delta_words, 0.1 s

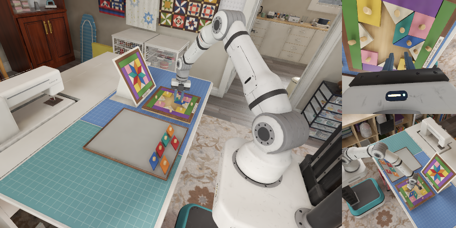R 119 596 975, 0 100 1, 100 0 0, 28. Base. Camera 662, 7 59 80, 99 -12 0

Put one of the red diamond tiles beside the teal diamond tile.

R left 12 up 2 near 50 ccw 3 B500500500
